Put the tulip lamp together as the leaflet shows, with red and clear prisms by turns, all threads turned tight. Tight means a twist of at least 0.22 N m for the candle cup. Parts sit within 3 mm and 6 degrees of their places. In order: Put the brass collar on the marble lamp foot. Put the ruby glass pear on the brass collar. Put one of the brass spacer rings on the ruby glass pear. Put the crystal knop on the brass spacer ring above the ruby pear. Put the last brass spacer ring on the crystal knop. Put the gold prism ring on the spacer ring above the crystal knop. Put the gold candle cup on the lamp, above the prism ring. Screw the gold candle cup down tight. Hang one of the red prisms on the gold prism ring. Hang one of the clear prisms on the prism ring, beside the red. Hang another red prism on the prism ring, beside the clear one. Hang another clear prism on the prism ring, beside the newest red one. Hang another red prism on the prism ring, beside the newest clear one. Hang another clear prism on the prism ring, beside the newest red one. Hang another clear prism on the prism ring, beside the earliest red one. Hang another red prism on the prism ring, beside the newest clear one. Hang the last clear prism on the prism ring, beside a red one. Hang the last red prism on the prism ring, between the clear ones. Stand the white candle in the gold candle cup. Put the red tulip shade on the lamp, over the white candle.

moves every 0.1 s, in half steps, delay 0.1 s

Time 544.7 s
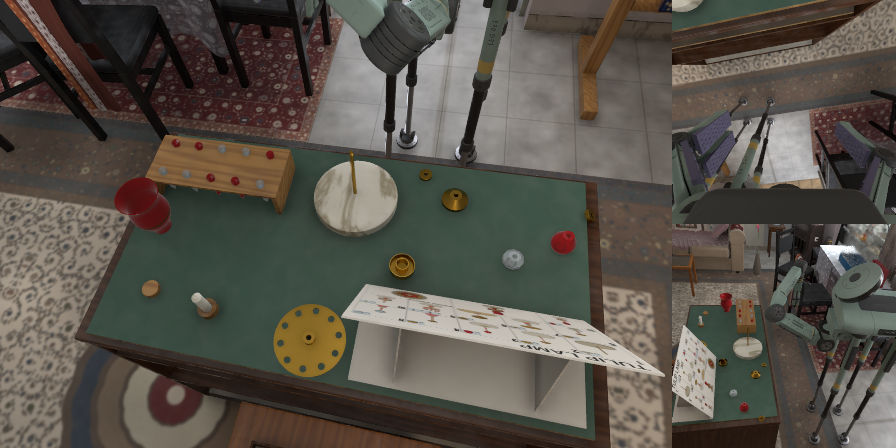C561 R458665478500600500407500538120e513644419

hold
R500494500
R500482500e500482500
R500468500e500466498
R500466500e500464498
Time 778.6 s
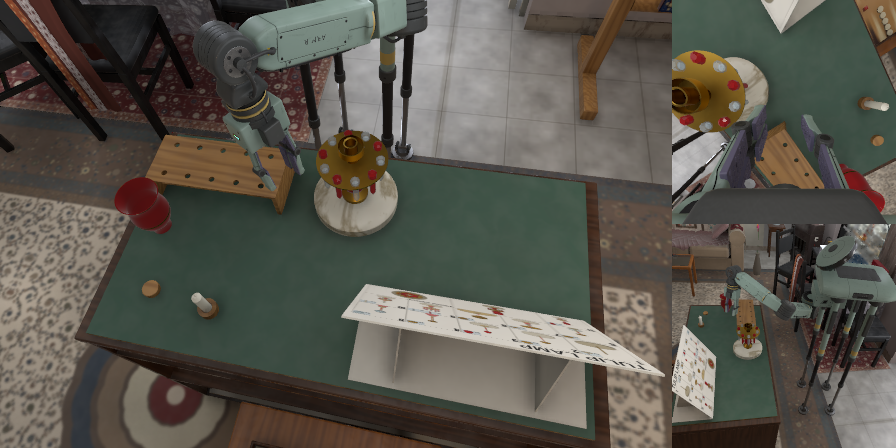C561 R454670366513598486426500433044e512638430

R406522450489514492500
R406520448489512494500
R408520448489512494500
R406522448489514494500
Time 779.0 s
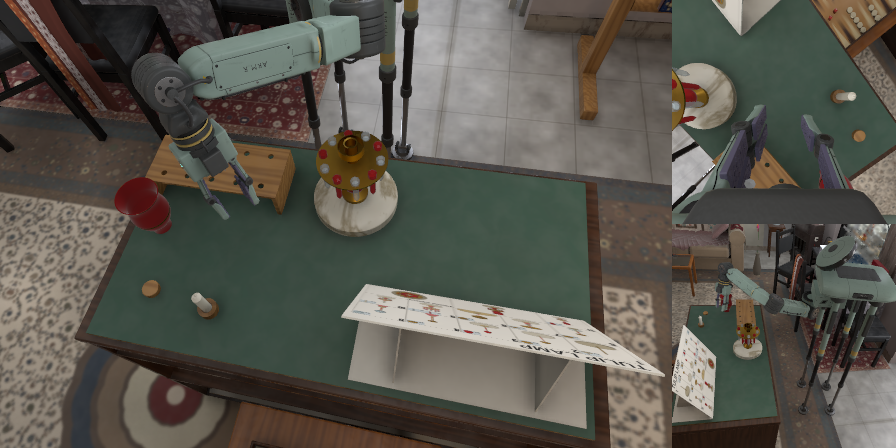C561 R434674355517596478420500440044e492640421

R405524448489514494500
R409530446489512494500
R415536443489510494500
R431550444490510497500
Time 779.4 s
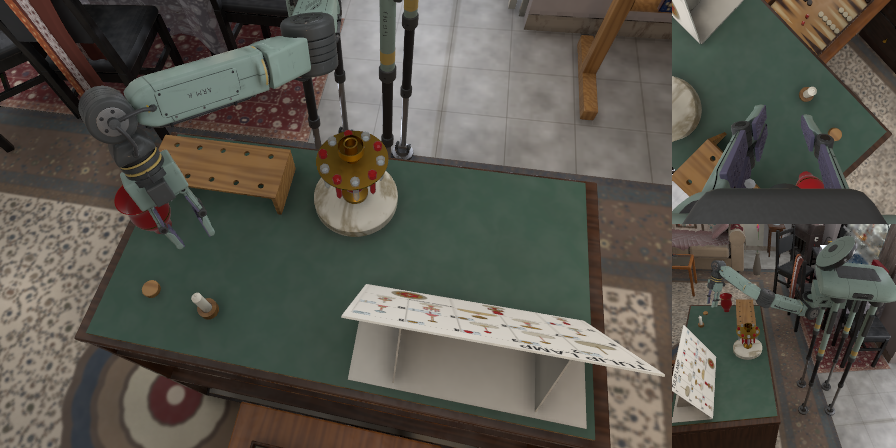C561 R412681342519593469414501448044e470644417

R451560446490510497500
R474560456490508497500
R492552469492506499500
R501542478496506499500
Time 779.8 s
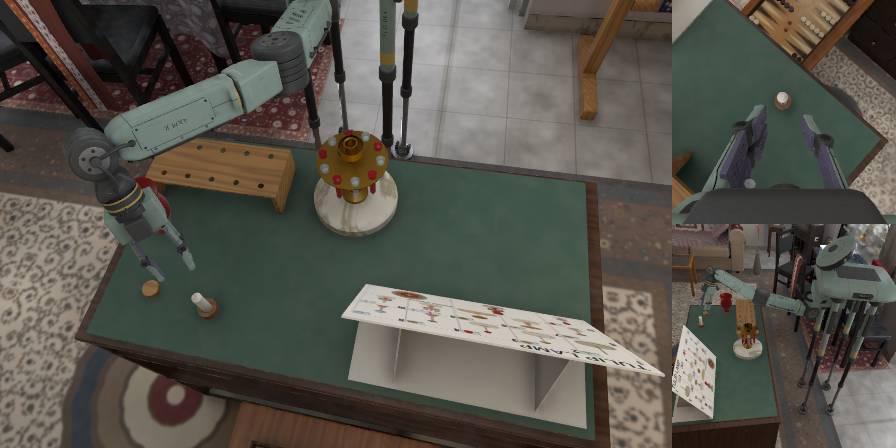C561 R406692334520591464412500452044e461651415

R504528484
R503516492
hold
R500500500498500500500
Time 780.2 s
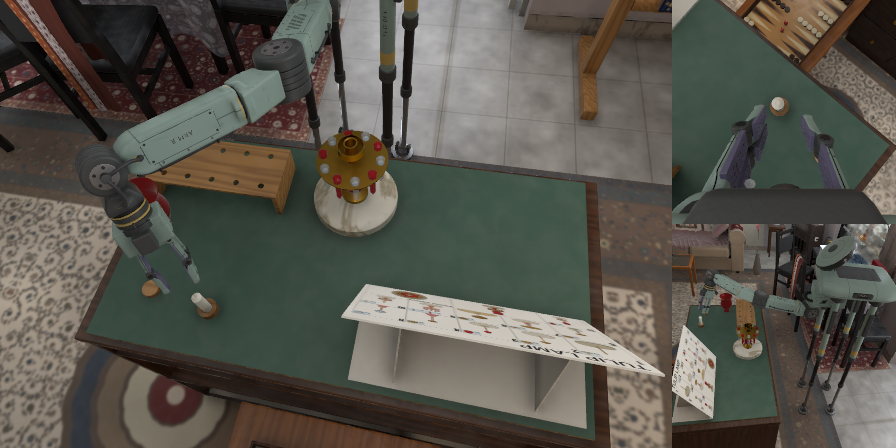C561 R407696332519591463411500454044e462653415

R500500500
hold
hold
hold
R507516495
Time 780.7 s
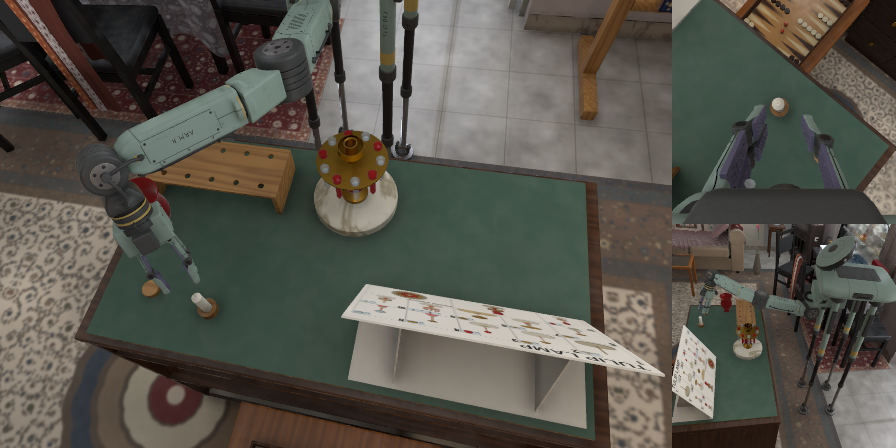C561 R407696332520591462411500454044e462653415

R516534490
R520548485
R521552483
R517546482
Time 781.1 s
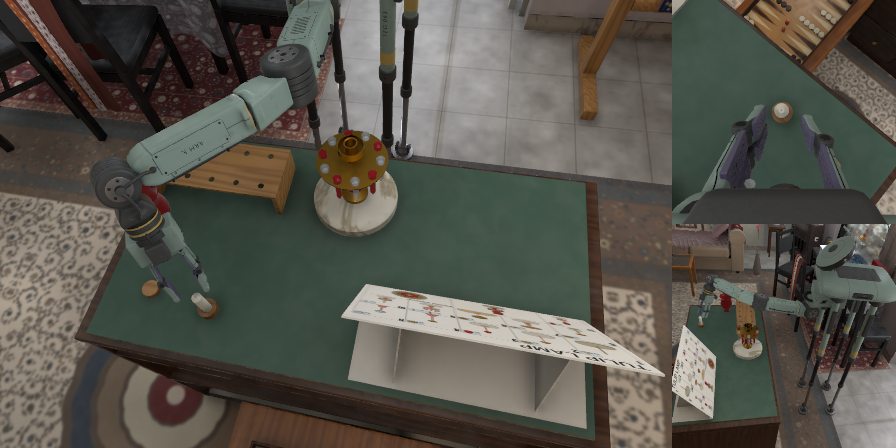C561 R411706329520591462411500454044e465657413

R510540483
R506528489
R503518494
hold
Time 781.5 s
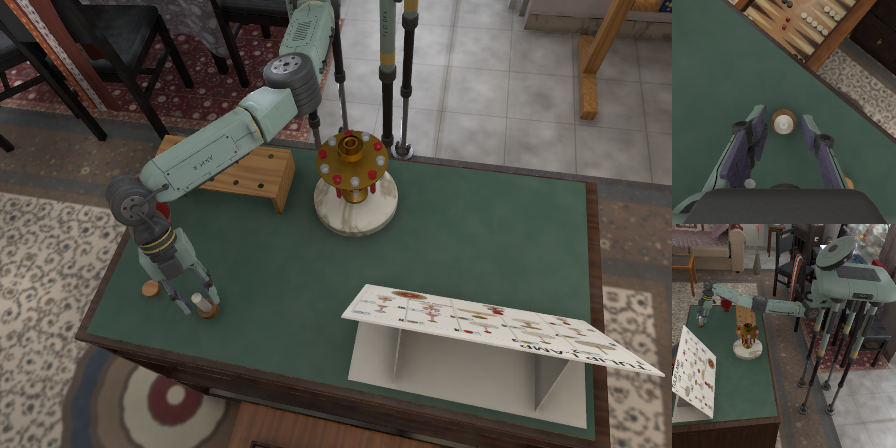C561 R413713326520591462411500454044e465661412

R502502498
R500500500500500500471
R500500500
hold
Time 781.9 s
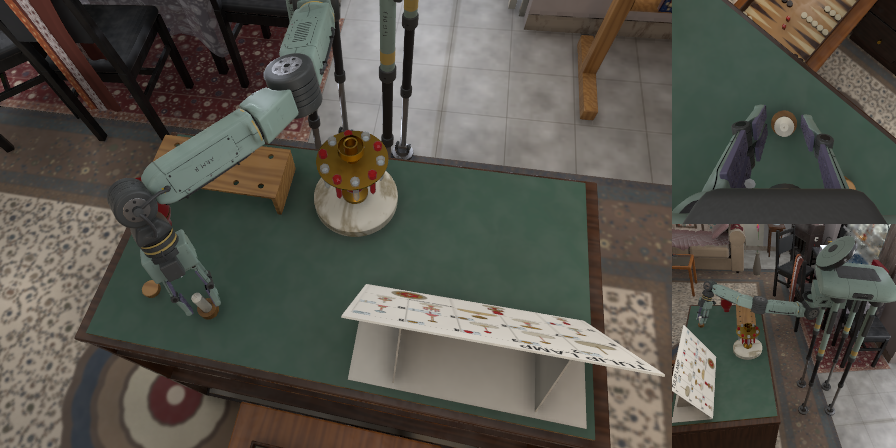C561 R413713326520591462411500454039e465661412

hold
hold
hold
hold
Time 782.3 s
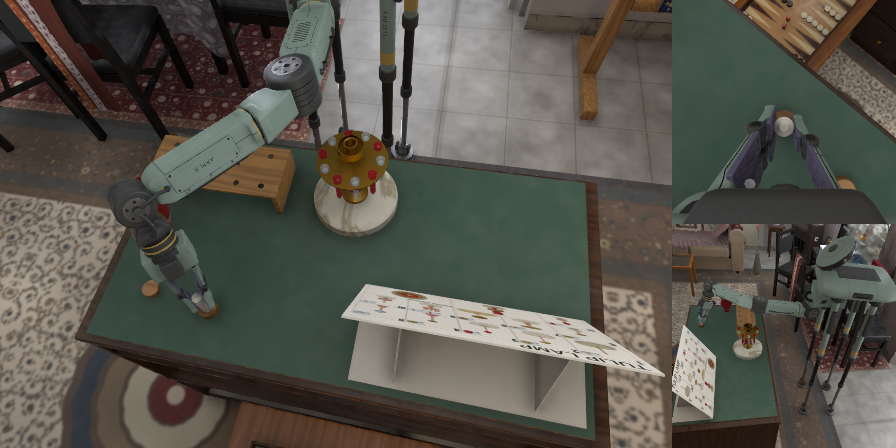C561 R413713326520591462411500454019e465661412

hold
R500500500500500500496
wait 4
R500480500
R504458503
R516438514500502500500
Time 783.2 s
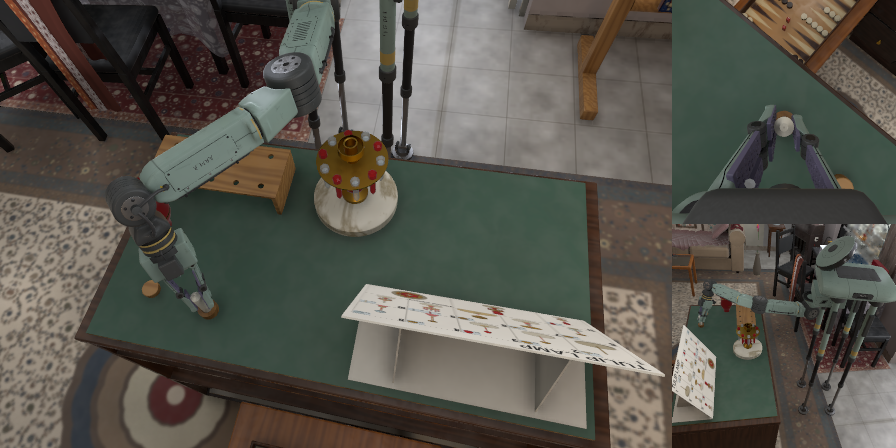C561 R413708326520591462411500454019e465659413

R534428527500504500500
R556432543502506500500
R569440552502506500500
R577448558502506500500e606466523
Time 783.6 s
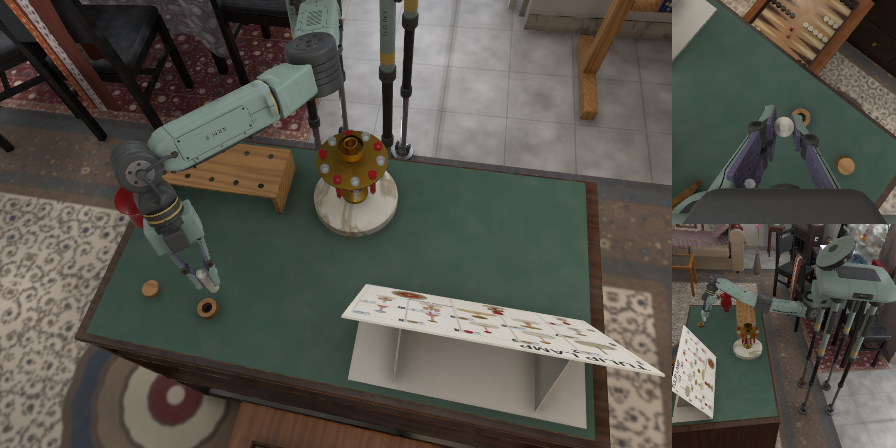C561 R424694335518590461409499458019e483649416

R578452562502508500500
R578454560502508500500
R578454562502506498500
R578454562504506499500e584498536
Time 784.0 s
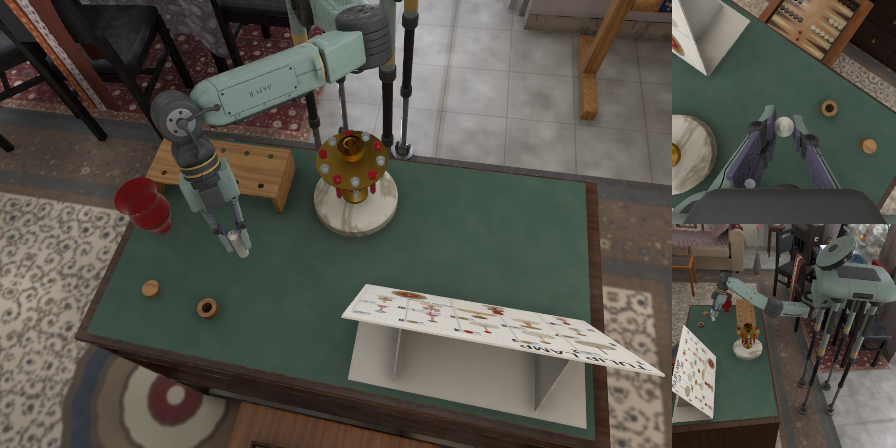C561 R441683348516590459407499463019e505642424

R578454562504508501500e585510539
R580456560502508500500e582498548
R580454560502508500500
R580452562502506498500
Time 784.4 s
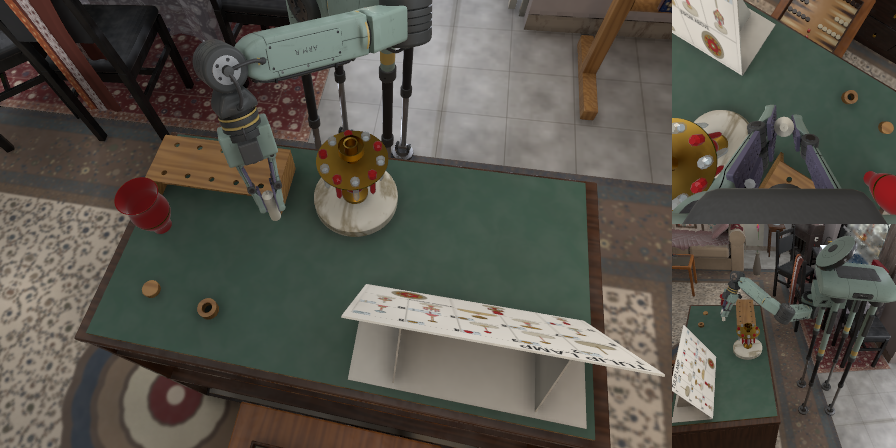C561 R460671364512590459405499470019e523642435

R578454560502506498500
R578454562502508500500
R580454562502508500500
R577456558502506500500e552492572
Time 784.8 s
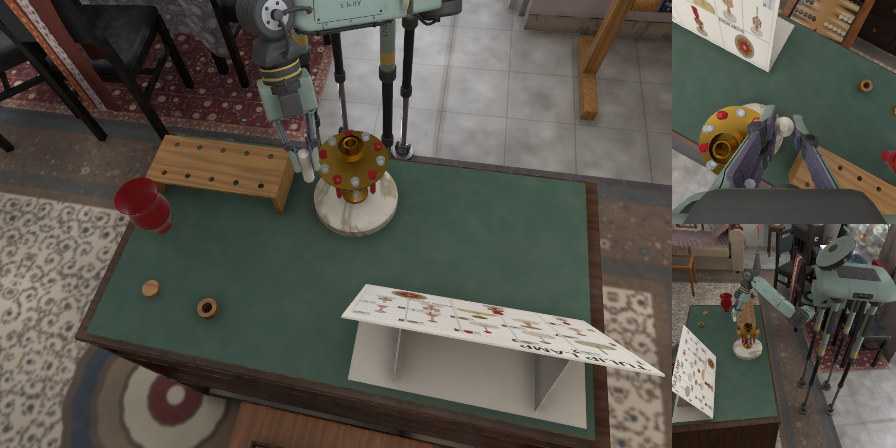C561 R475662376510590458403499474019e537641450

R573462555502506500500e545494569
R562476549
R551488540502502498500
R531502523502502498500
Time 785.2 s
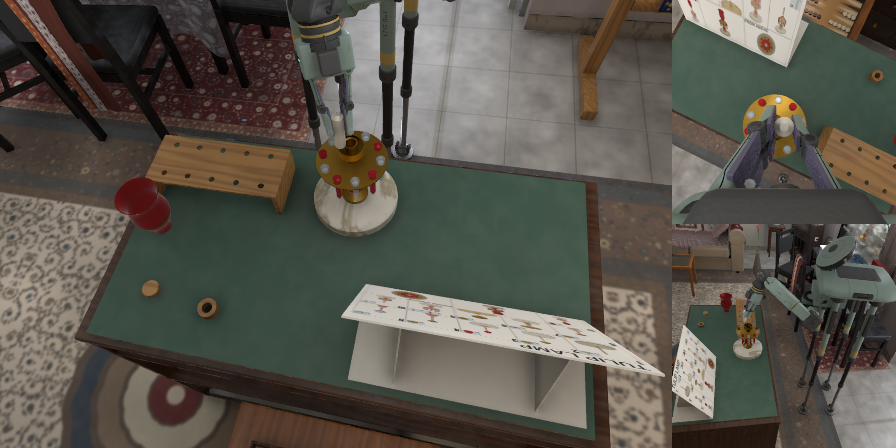C561 R489656387509591459403500478019e546641463

R515512510
R506512503
R502504500
hold
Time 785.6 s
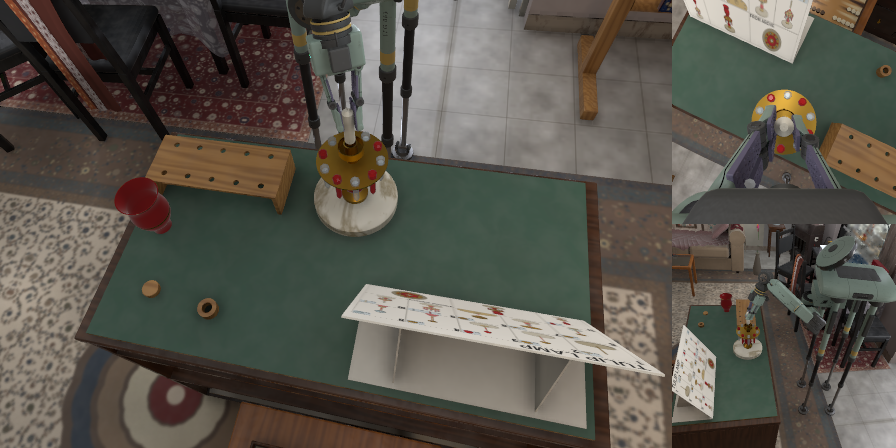C561 R491658388509591459402500478019e548643464

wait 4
R500502500
R500506500500502502500
R500508500
R500508500
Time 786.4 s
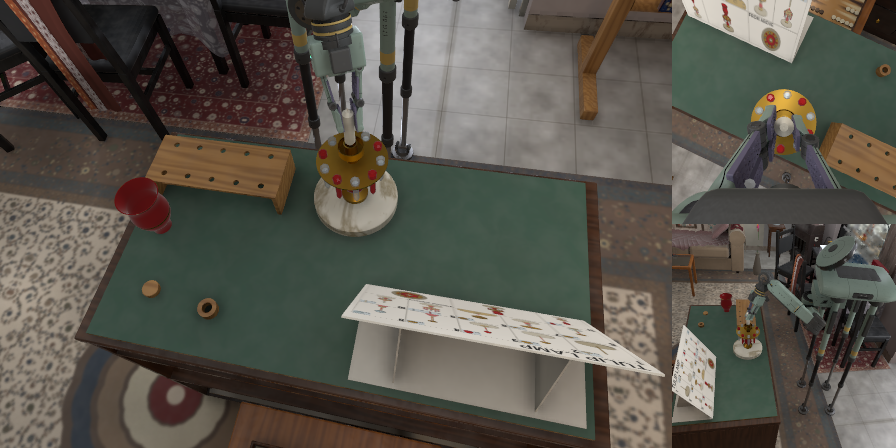C561 R491659388508591459402499479019e548644465

R500510502
R500510502
R500510500
R500510500
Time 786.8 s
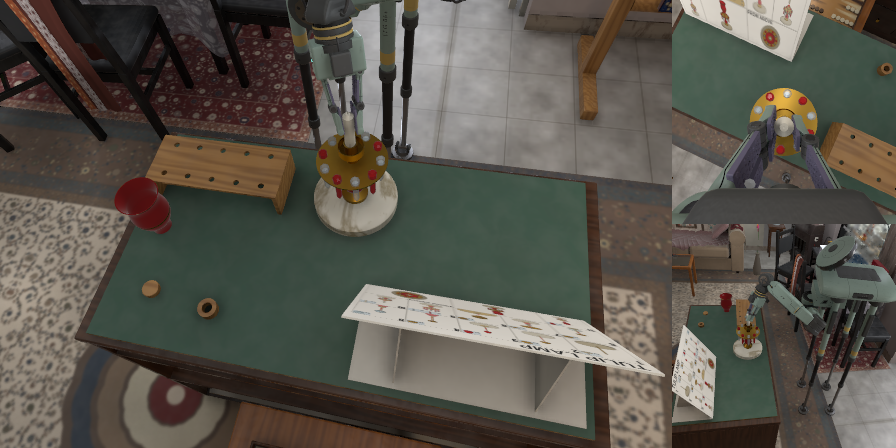C561 R491661388508591459402499479019e549645465

R500510500
R500508500
R500508500
R500510500
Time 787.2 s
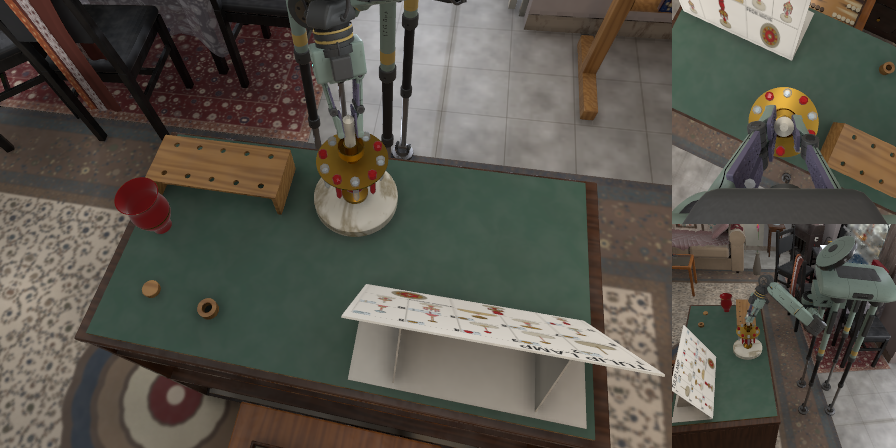C561 R491663388508591459402499479019e549646465

R500510500
R500508500
R500506500
hold
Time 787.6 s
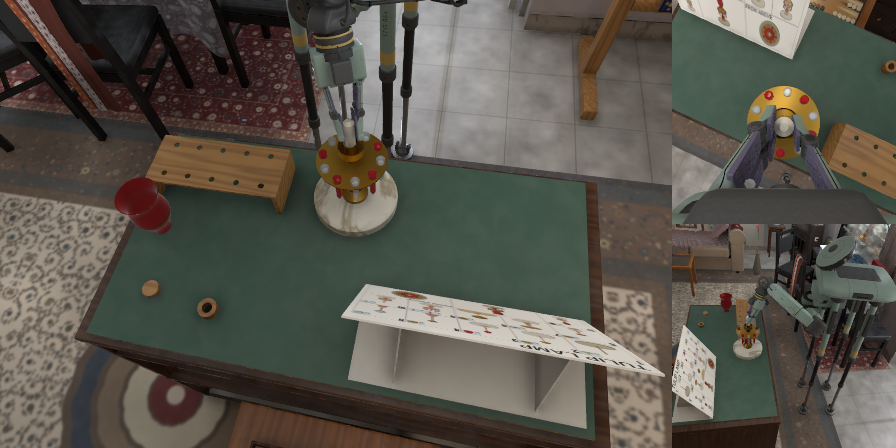C561 R491665388508591459402499479019e550647465

hold
R500500500500500500519
hold
hold
hold
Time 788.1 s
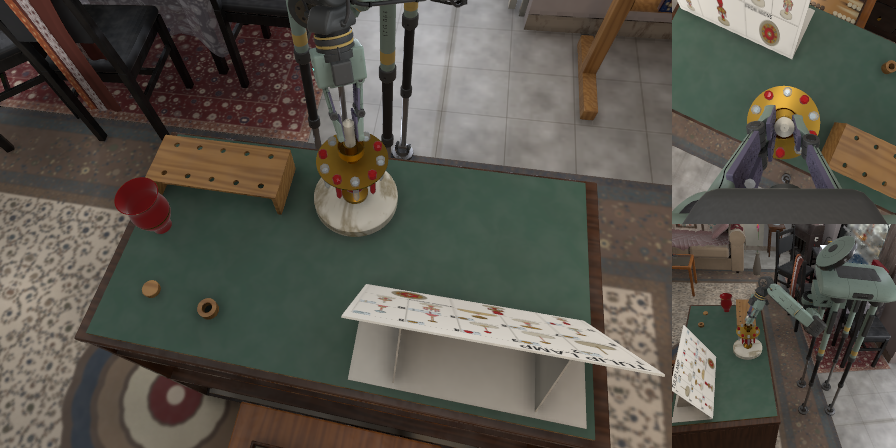C561 R491665388508591459402499479026e550647465

hold
hold
hold
hold
R499484508
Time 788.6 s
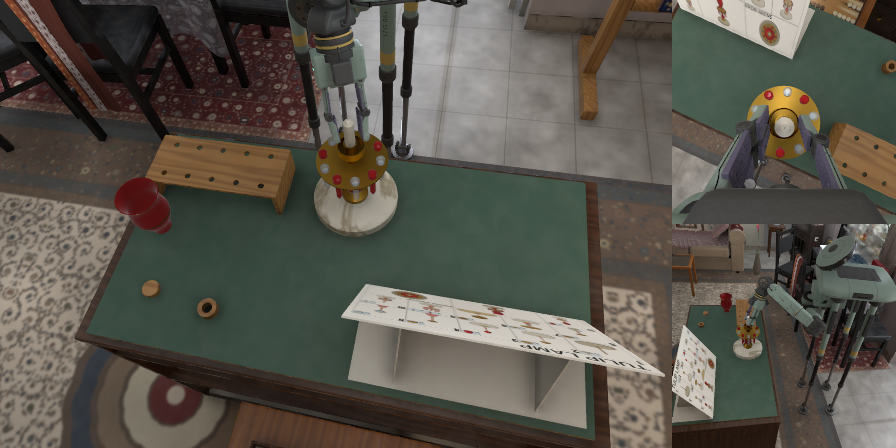C561 R491665388508591459402499479038e550647465

R496464516500500500540
R488442527498502500540
R477434533496506499540
R453448534496508499540e482478485
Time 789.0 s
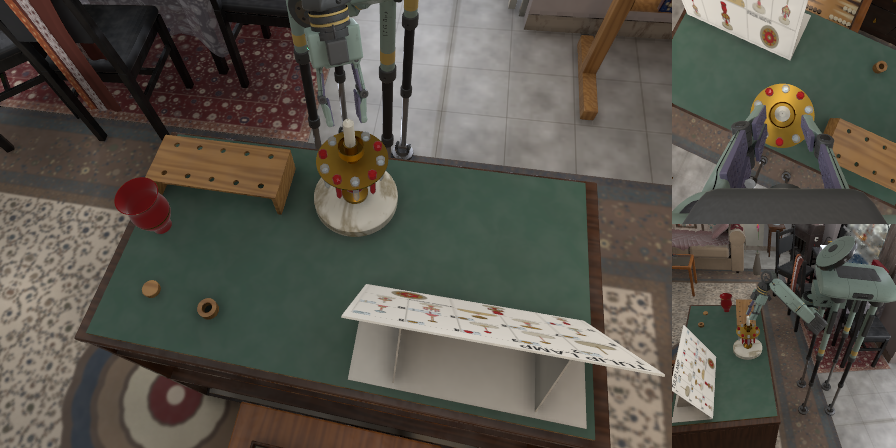C561 R487652394507590456402499482057e548641467

R427472528494508499540e475486464
R410498519492510497540e469492451
R401518514492512499535
R400530508492512499500
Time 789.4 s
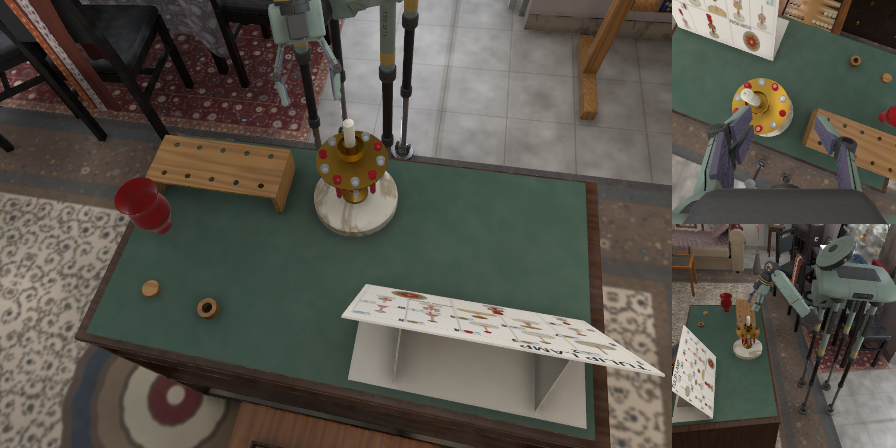C561 R467653398505587451401500490092e542639457

R398534507490514501500
R398536507490514501500
R400536506492514501500
R402536506490514501500e448488452
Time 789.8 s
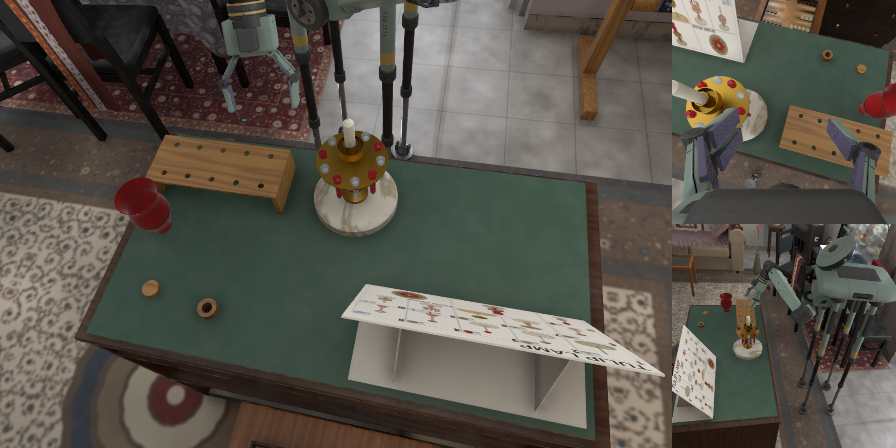C561 R444661400500583445400500499105e532635448

R398536507490514501500e439510433
R400536506490514503500e435512436
R400536506490516503500e430518437
R402534508490516503500e424522438
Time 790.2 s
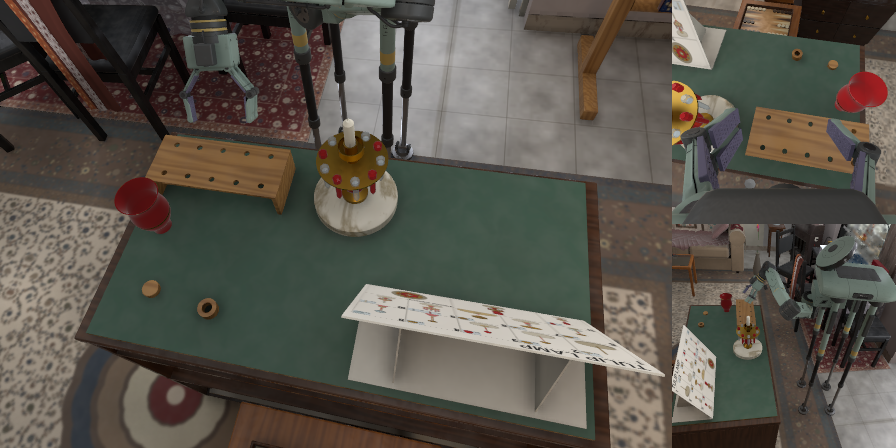C561 R422669401494578438401500511105e517636434

R400536506492514503500e420512450
R400536504492512503500e416518451
R400536506490512503500e410530451
R404538504492512503500e416524464
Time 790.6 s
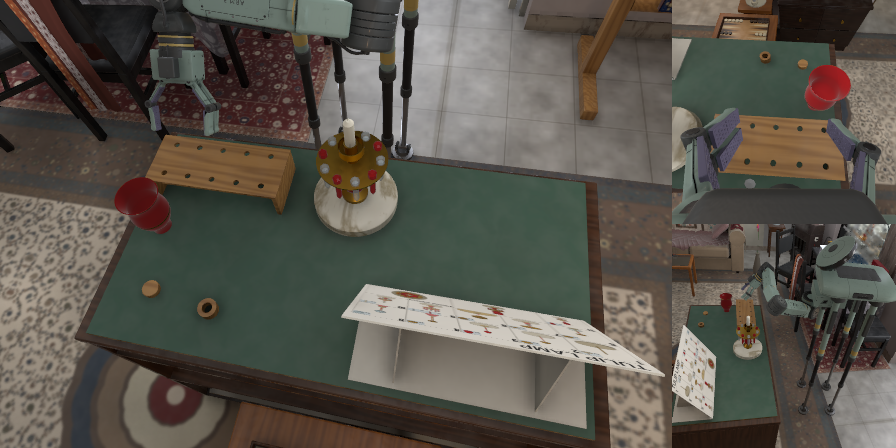C561 R402676402488575434402500518105e497640422

R413536500492512503500e428512478
R430532494494510501500e444510484
R447530490496508501500
R469524487
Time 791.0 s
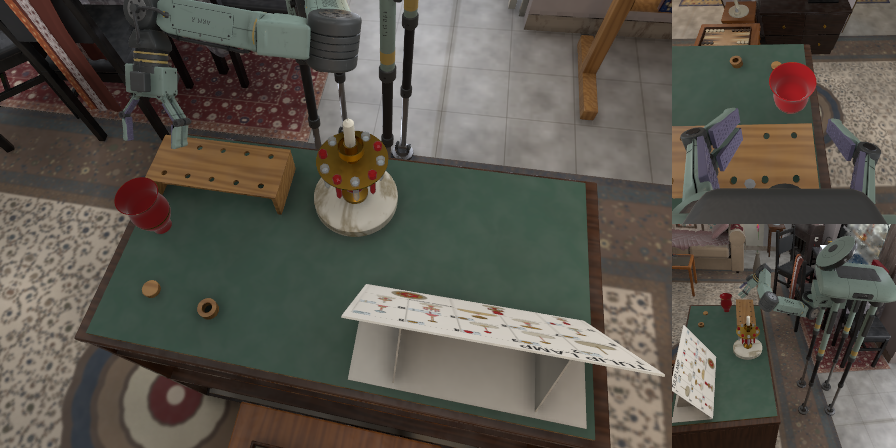C561 R386684401482571432403500526105e484643418

R486518486498502502500
R495508491
hold
hold
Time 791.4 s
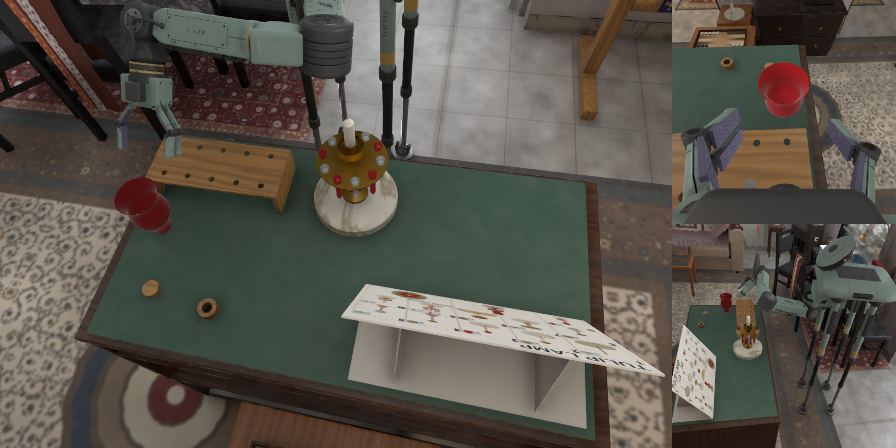C561 R384686400482571432403500526105e483644418

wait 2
R496514487
R492528473
R491538464
R490544458
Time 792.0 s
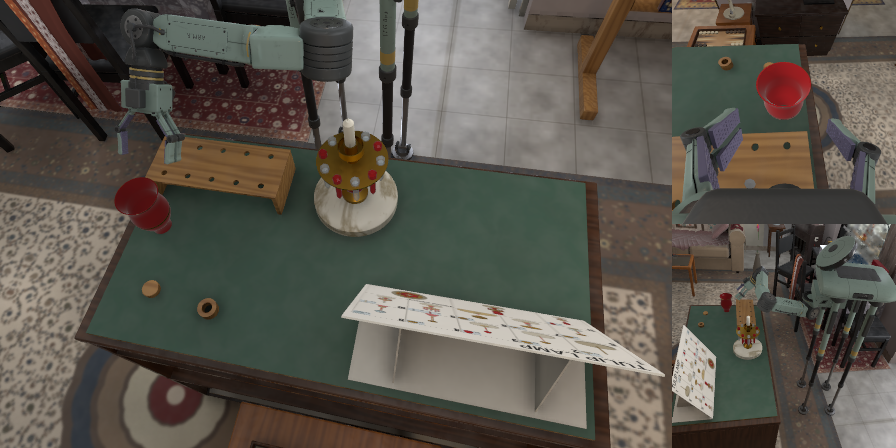C561 R383690396482571432403500526105e482647417

R488546456
R488546456
R490544458
R490544458
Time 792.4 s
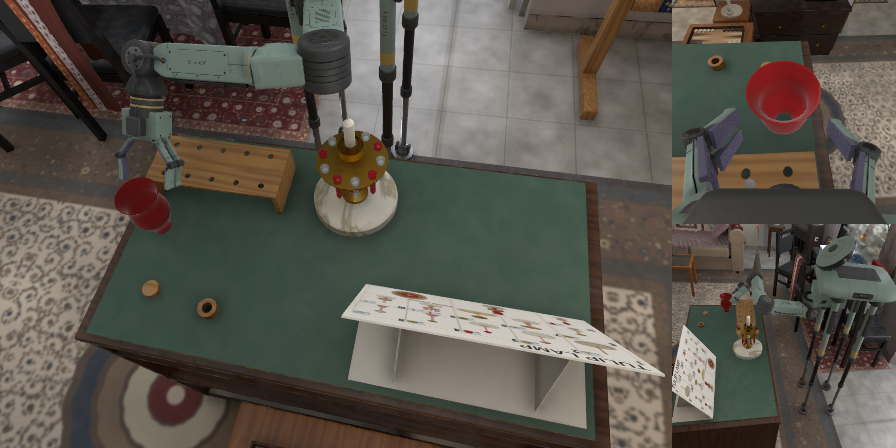C561 R381700386482571432403500526105e481652415

R489538464
R492532471e495524493
R495520479e501522494
R498514488e501514496
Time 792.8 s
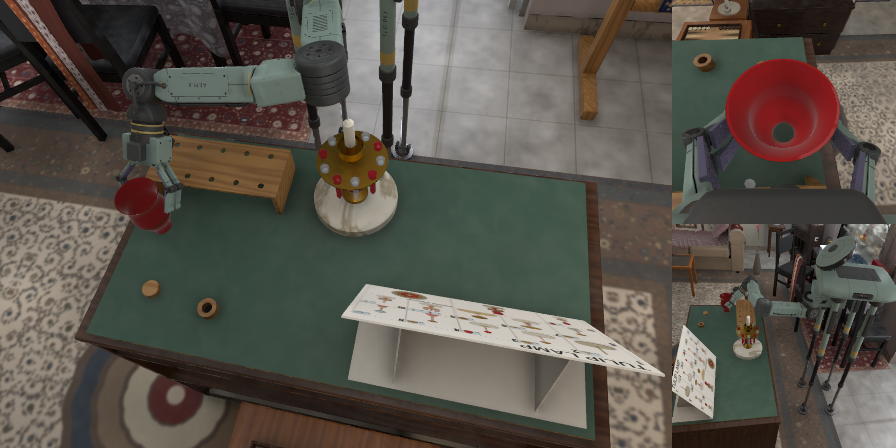C561 R379708379482571432403500526105e480658413

R499506494
hold
hold
R500498500500500500474
hold
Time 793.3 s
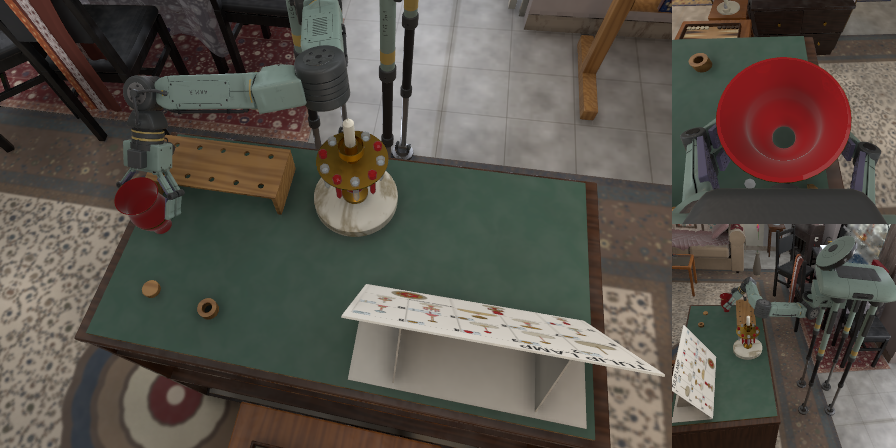C561 R379709377482571432403500526105e480658413

hold
hold
hold
hold
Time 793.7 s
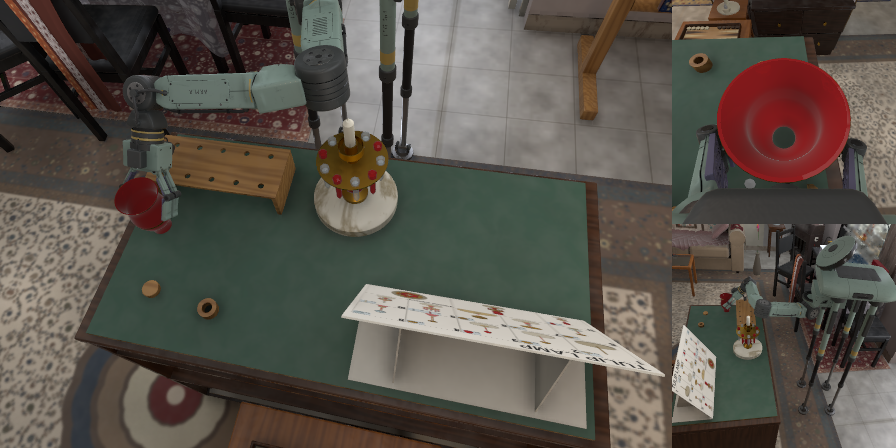C561 R379709377482571432403500526084e480658413

hold
hold
R500500500500502500494
hold
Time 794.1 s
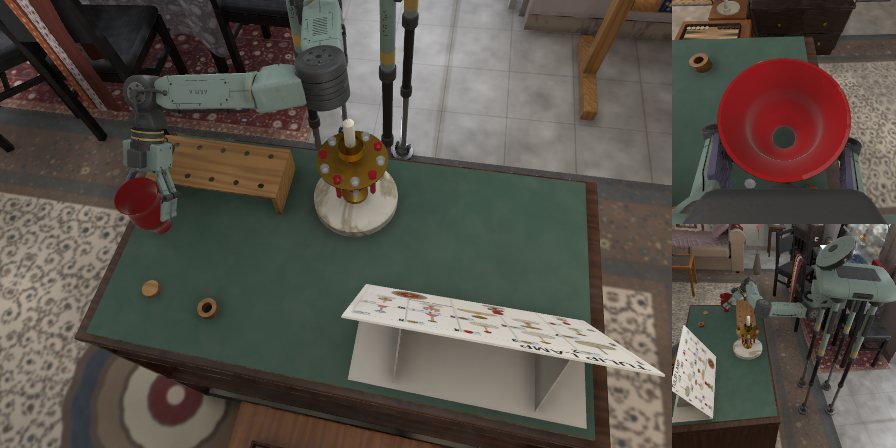C561 R379709377481571432404500526084e480658413

R500500500500500500500
hold
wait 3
R502482500500498500500
R506458501500496500500
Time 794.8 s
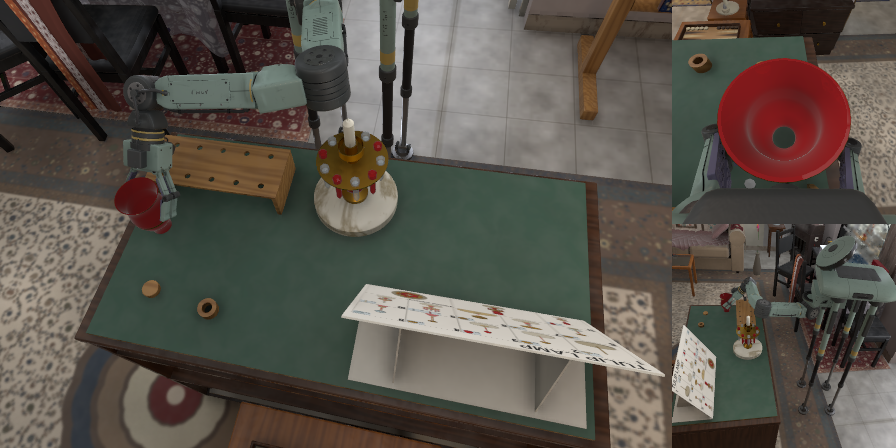C561 R379708377482571432403500526084e480657413

R520434503500494500500
R538420503500492500500
R558418504500490500500
R574424505500490500500
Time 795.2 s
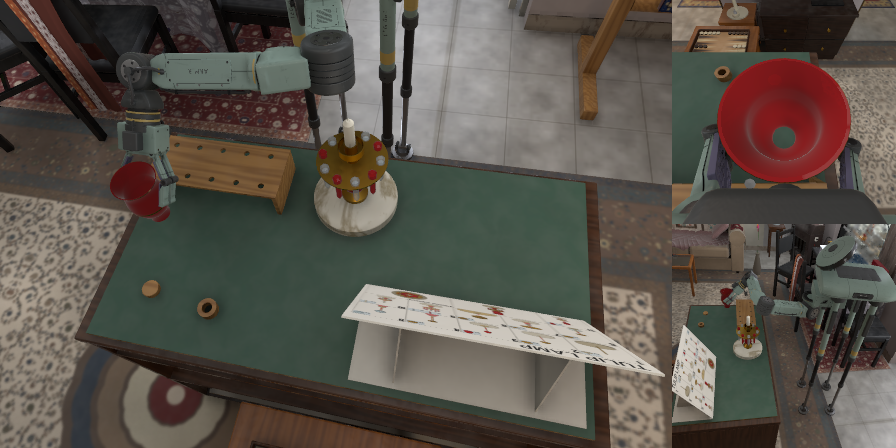C561 R389689378486571431402499519084e486648416

R584432506500490500500e566478522
R588440507500488500500e563510513
R594444508500486498500e564512515
R594448508500486498500e565494526
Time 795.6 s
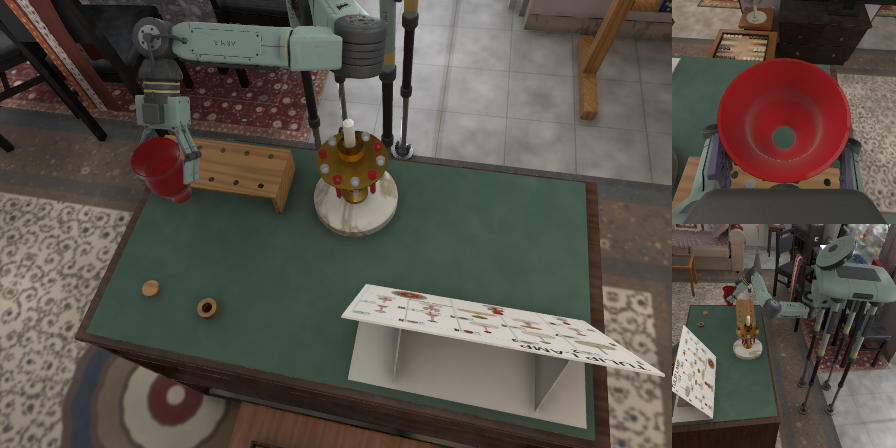C561 R406678380491571430401499512084e501647421

R596446508500486498500e568482534
R594446506500486500500e566486536
R596446506500486500500e565488540
R594448508500486498500e566476550
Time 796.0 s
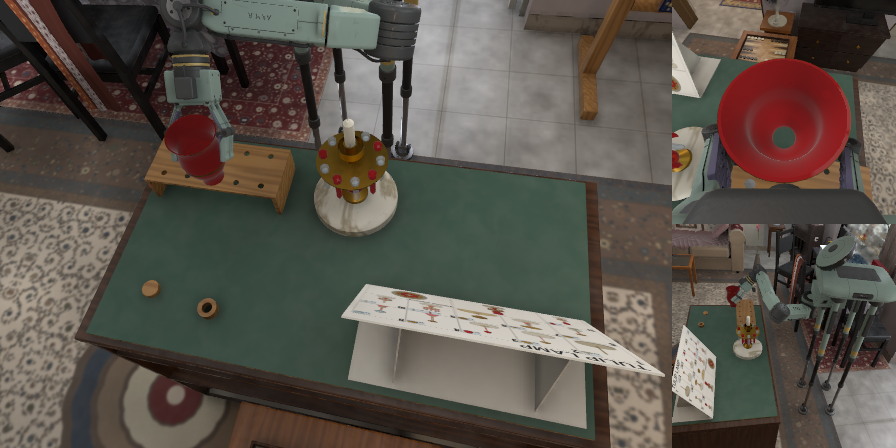C561 R427666382498571429400499502084e516645429

R594448508500486498500e561474553
R596446508500486500500e557486551
R594448508500486500500e552496546
R596446506500486498500
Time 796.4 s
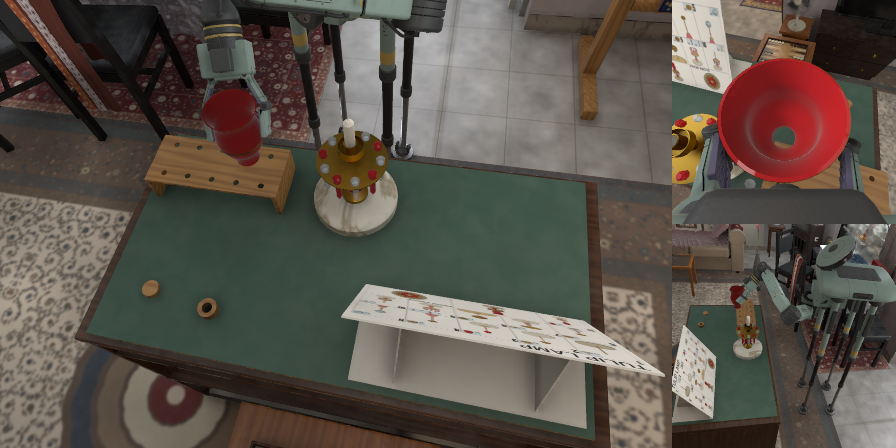C561 R448654384505571429400499492084e529641440

R594446508500488498500
R594446508500488500500
R598446506500486500500
R596450506500488500500e536492556
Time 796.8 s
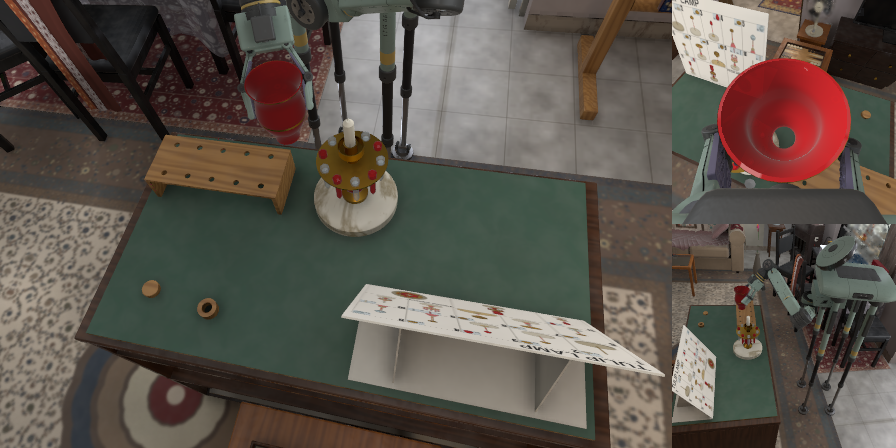C561 R469642386511571430401499484084e538641451

R592456507500488500500
R586468508498490498500e532492559
R572492506498492498500e531494563
R554518506500494500500e529508549
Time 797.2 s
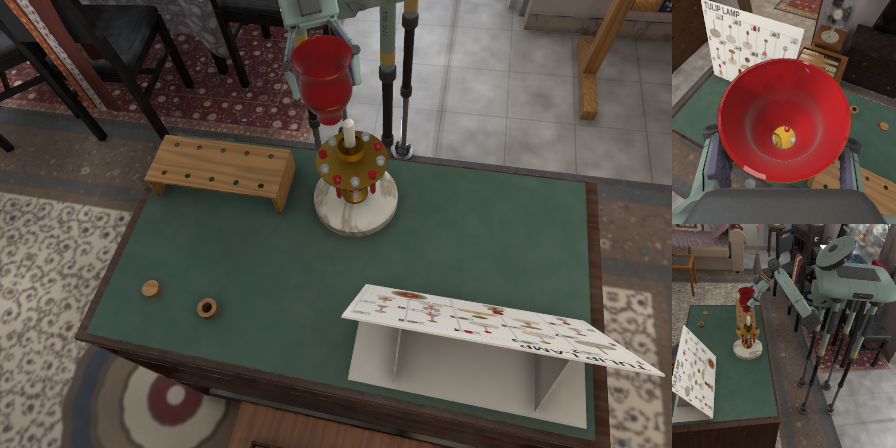C561 R487636387517571431403500476084e546640464

R528550502500496500500
R510574499
R502574500
R500560502
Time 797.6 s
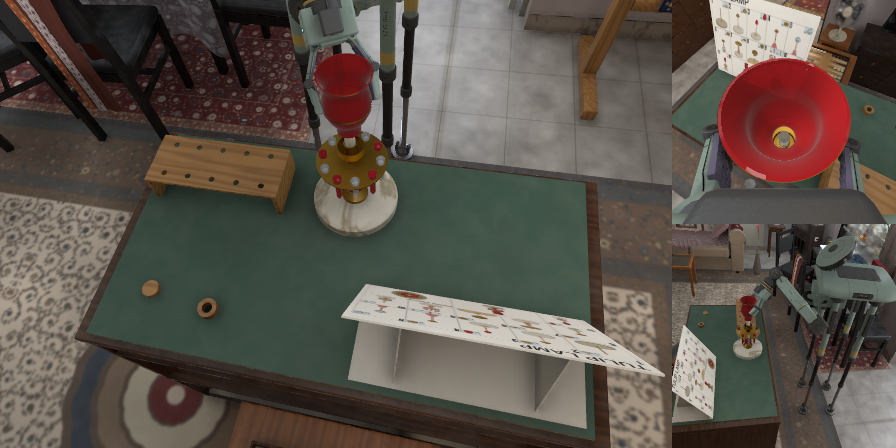C561 R491650387518570431403500475084e551647468

R500542502
R498526500
R500512500
R500504500
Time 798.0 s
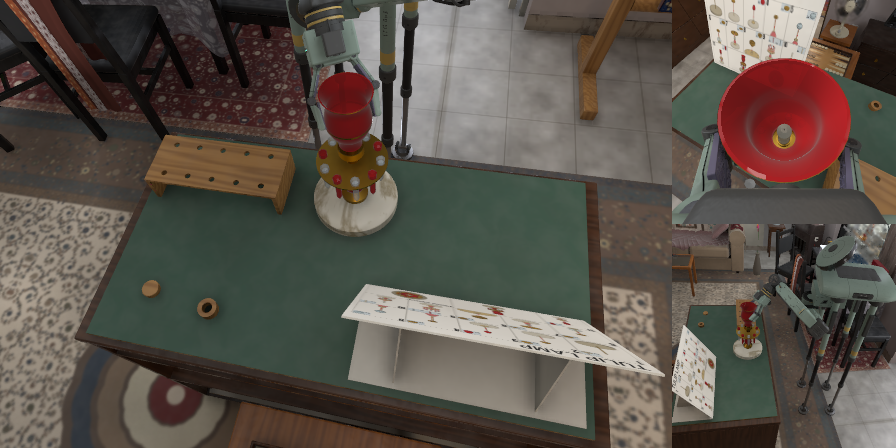C561 R491656388518570431403500475084e553650469

hold
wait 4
R500502500502500500500
R500504500508500501500
R500506498512500504500
